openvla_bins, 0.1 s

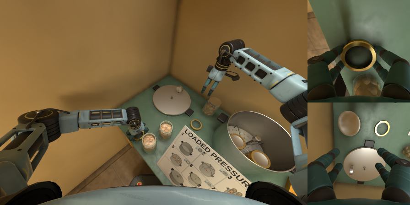R 313 -83 630, 0 60 80, -62 63 -47, 76, tips 18 -46 131, 19 46 131, -19 46 131, -19 -46 131. L -95 194 689, 0 60 80, 85 -42 32, 60, tips 19 38 130, 19 -38 131, -19 -38 131, -19 38 131. Base. Head 0 53. Camera 683, 0 -60 -80

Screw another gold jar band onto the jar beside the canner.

127 129 125 128 128 128 174 128 128 128 128 128 128 128 128 128 128 128 128 128 126 125 128 128 128 102 128 129 128 128 127 128 128 127 128 128 129 128 128 128 128 128 128
